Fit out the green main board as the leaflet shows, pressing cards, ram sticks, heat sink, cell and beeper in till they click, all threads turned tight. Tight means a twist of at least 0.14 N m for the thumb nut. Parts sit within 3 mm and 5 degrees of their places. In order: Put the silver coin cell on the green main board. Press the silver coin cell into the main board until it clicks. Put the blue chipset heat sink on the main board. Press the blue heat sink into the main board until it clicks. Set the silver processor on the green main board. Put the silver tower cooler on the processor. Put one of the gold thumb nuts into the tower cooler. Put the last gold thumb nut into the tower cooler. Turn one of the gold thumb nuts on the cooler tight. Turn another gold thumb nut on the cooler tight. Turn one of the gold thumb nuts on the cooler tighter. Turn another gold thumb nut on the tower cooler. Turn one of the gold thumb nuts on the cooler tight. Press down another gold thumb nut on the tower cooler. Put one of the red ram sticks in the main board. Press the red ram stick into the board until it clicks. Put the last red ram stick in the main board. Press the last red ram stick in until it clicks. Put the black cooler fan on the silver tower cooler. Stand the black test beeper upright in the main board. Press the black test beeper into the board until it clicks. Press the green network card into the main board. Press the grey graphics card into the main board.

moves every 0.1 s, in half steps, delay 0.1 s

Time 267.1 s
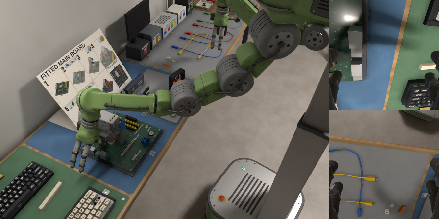C545 R567698574500600500466500406126t518426647i518574647m482574647r482426647e617661523 L423722414481598489461482410126t519574646i518428647m482426646r482573647e511662425

L443500531
L461498499i500493498
L499500460i500491497
L514492458i500498499
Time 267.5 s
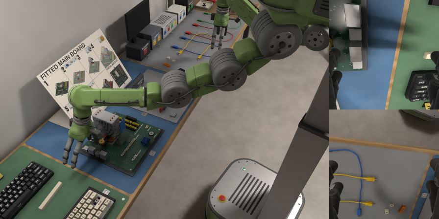C545 R565699575501600500466500406126t518426647i518574647m482574647r482426647e617661523 L415722415481598489461483410126t519574646i518427647m482426646r482573647e505657424

hold
hold
L504498500
hold
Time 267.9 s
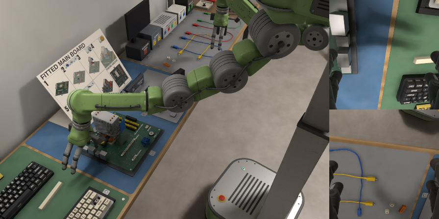C545 R566698574500600500466500406126t518426647i518574647m482574647r482426647e617661523 L417721411480597489462482409126t519574646i518426647m482426646r482573647e507658423

hold
L507500503500514500500
L515498505500528500500
L519498511502532501500
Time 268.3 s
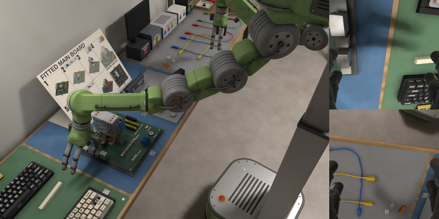C545 R566699575500600500466500406126t518426647i518574647m482574647r482426647e617661523 L418722412480598491453483413126t519574646i518426647m482426646r482573647e508659423

L515498516502530501500
L509500518500520500500
L503502517
L497502521
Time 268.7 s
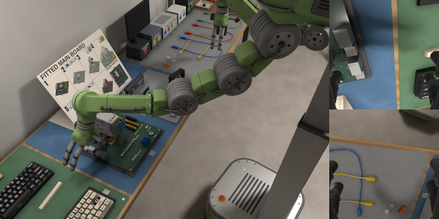C545 R566698575500600500466500406126t518426647i518574647m482574647r482426647e617661523 L420722415479598495441483421126t519574646i518426647m482426646r482573647e510661424

L491500524
L487498523
L483498527
L478498527
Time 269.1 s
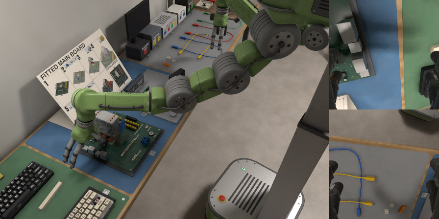C545 R566698574500600500467500406126t518426647i518574647m482574647r482426647e617661523 L419723417480598495439483423126t519574646i518427647m482426646r482573647e508659425

L474498527
L471500528i500498499
L469500527
L469498527
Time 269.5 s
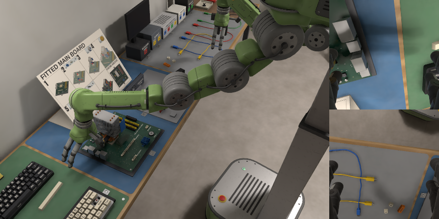C545 R567698574500600501467500406126t518426647i518574647m482574647r482426647e617661523 L417723417481598495435484426126t519574646i518425646m482426646r482573647e504655425

L467498527
Li500503501
Li500503501
Li500497499
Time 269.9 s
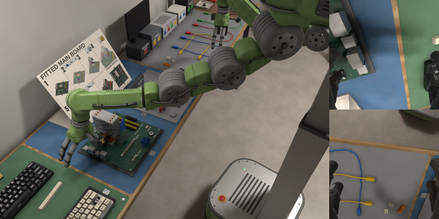C545 R566698574500600500466500406126t518426647i518574647m482574647r482426647e617661523 L413723422480598496435484425126t519574646i518429647m482426646r482573647e502652427

hold
L510490489501490503500
L509490471501482503500
L506490459502472501500
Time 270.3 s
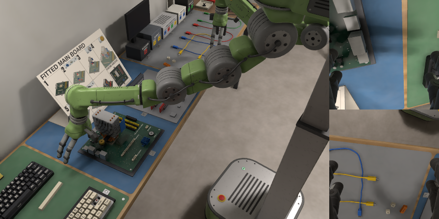C545 R566698575500600500466500406126t518426647i518574647m482574647r482426647e618661523 L412723421479598494442483420126t519574646i518426646m482426646r482573647e503653426

L518490453500468500500
L530492457498470499500
L526496473500480500500
L513494491
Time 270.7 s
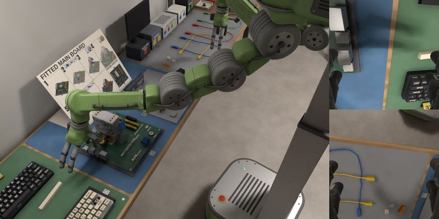C545 R566699575500600500466500406126t518426647i518574647m482574647r482426647e617661523 L416722411481598490461483409126t519574646i518426646m482426646r482573647e506657423

hold
hold
hold
hold
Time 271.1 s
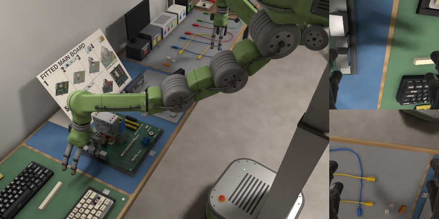C545 R566698575500600500466500406126t518426647i518574647m482574647r482426647e617661523 L417722411481598490462483409126t519574646i518426646m482426646r482573647e506657423

hold
L504496500
hold
hold
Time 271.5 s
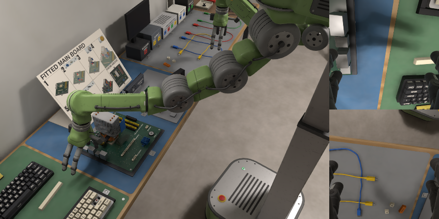C545 R566698575500600500466500406126t518426647i518574647m482574647r482426647e617661523 L417721411481598490462483409126t519574646i518426646m482426646r482573647e507658423

hold
L510496503498514499500
L517496506497528501500
L520496514499534502500
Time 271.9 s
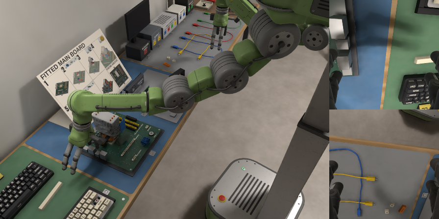C545 R566698575500600500466500406126t518426647i518574647m482574647r482426647e617661523 L418721411480597491453482413126t519574646i518426646m482426646r482573647e509660423

L517496519500530500500
L511498519500518500500
L504500515
L495500520500502500500
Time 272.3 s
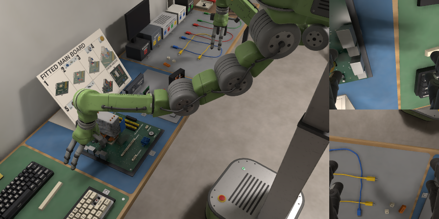C545 R566698575500600500466500406126t518426647i518574647m482574647r482426647e617661523 L420721415478597494441482421126t519574646i518426646m482426646r482573647e511662424

L491500524
L486498524
L485500526
L479500525i500499500
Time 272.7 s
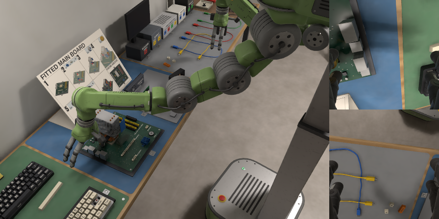C545 R566698574500600500467500406126t518426647i518574647m482574647r482426647e617661523 L419722417480598494439482423126t519574646i518427647m482426646r482573647e508659425

L474500527i500498500
L472500526
L469502527
L470502526
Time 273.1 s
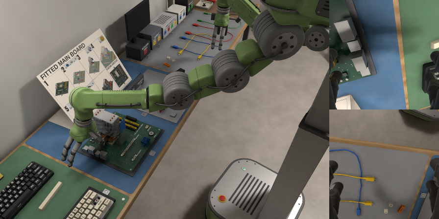C545 R567698574500600501467500406126t518426647i518574647m482574647r482426647e617661523 L417722417482598494434484427126t519574646i518423646m482426646r482573647e505655425

L470500526
L472498526i500504501
Li500505502
Li500507502
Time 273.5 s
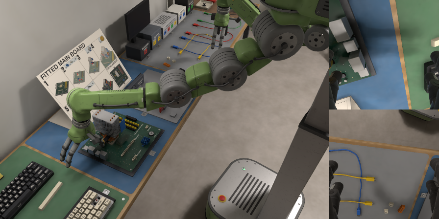C545 R567698574500600501466500406126t518426647i518574647m482574647r482426647e617661523 L416723417482598494432483429126t519574646i518422645m482426646r482573647e503654425

Li500508503
Li500509503
L475492526
L474492523i500510504
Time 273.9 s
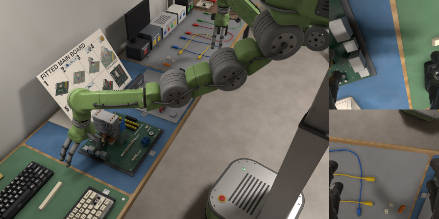C545 R567698574500600501466500406126t518426647i518574647m482574647r482426647e617661523 L416723417482598494432483429126t519574646i518421644m482426646r482573647e503654425

L472492522i500511504
L472492522i500513505
L472490522i500514505
Li500516506
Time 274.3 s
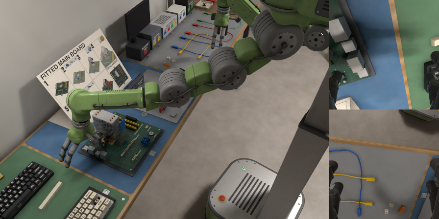C545 R567698574500600500466500406126t518426647i518574647m482574647r482426647e617661523 L416724417482598495432484429126t519574646i518420644m482426646r482573647e502653425

Li500517507
Li500519507
Li500520507
L472490522i500522507
L471490519i500523508
L469490518i500524508
L468490516i500526508
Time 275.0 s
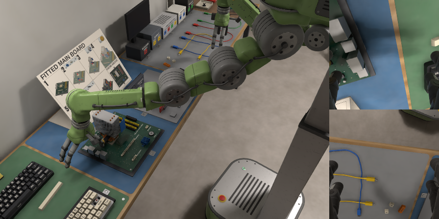C545 R567698574500600500466500406126t518426647i518574647m482574647r482426647e617661523 L416724417482598495432484429126t519574646i518419644m482426646r482573647e502652425

Li500528509
Li500530509
Li500531509
Li500533509
L472488518i500535510
L484488510i500536510
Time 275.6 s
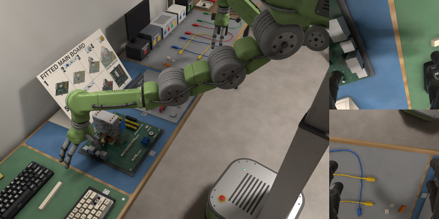C545 R567698574500600500466500406126t518426647i518574647m482574647r482426647e617661523 L416724417482598495432484428126t519574646i518419644m482426646r482573647e502652424

L496490503i500537510
L507492495i500537509
L515494487501478507500
L517496477502472505500i500514503
